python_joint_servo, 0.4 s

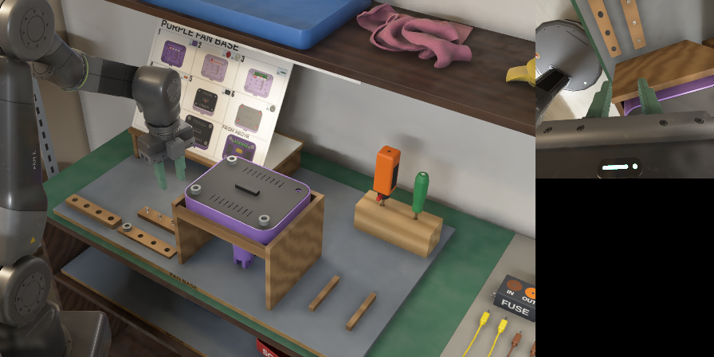R joints 23 28 96 -2 56 117, 426 -237 1003, -1 -2 -100, 66 -75 1, 36. Torso joints 482. Camera -757 -458 1908, 79 1 -61, 1 -100 -1
arm.servo_j([0.410, 0.486, 1.673, -0.032, 0.985, 2.034])
arm.gripper.move(0.036)
torso.move(0.482)

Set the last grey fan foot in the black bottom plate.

arm.servo_j([0.238, 0.606, 1.731, -0.015, 0.805, 2.207])
